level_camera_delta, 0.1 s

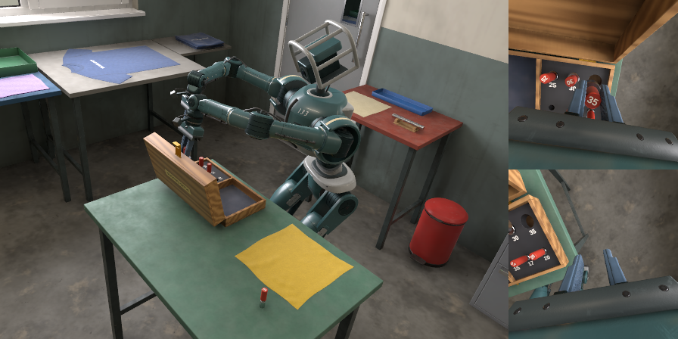R -209 828 1639, -15 98 -10, -56 0 83, 34. L -194 845 1438, -21 96 -17, -61 1 79, 22. Base. Camera 988, 5 53 85, 100 -10 0

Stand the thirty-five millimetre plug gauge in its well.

R500500500 L492529507500501501487 B500500500
